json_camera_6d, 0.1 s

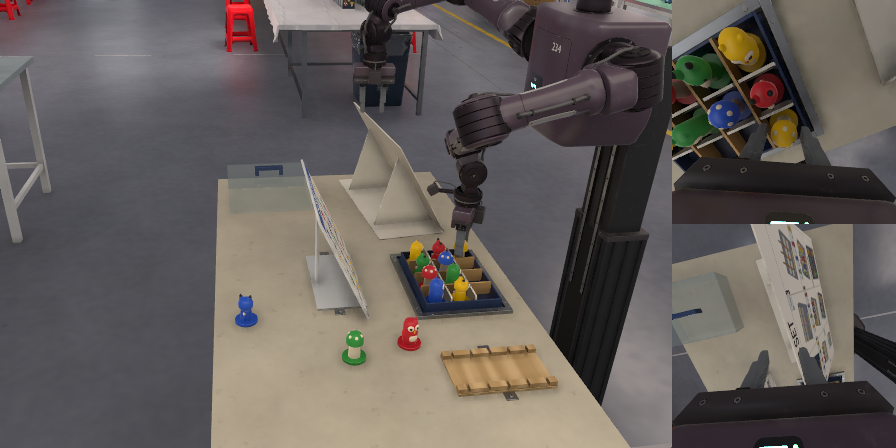R 101 -326 1794, -2 89 46, 100 0 4, 43. L 319 55 1627, -2 89 46, 37 -42 83, 47. Base. Camera 840, 3 -89 -46
{"right": {"position": [0.101, -0.326, 1.794], "rotation": [-0.037, -0.458, 0.888, 0.999, 0.002, 0.043], "gripper": 0.043}, "left": {"position": [0.319, 0.055, 1.627], "rotation": [-0.928, -0.191, 0.319, 0.371, -0.420, 0.828], "gripper": 0.047}, "base": [0.000, 0.000, 0.000]}

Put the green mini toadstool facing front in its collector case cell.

{"right": {"position": [0.101, -0.326, 1.794], "rotation": [-0.037, -0.458, 0.888, 0.999, 0.002, 0.043], "gripper": 0.043}, "left": {"position": [0.319, 0.044, 1.622], "rotation": [-0.930, -0.191, 0.314, 0.367, -0.424, 0.828], "gripper": 0.047}, "base": [0.000, 0.000, 0.000]}
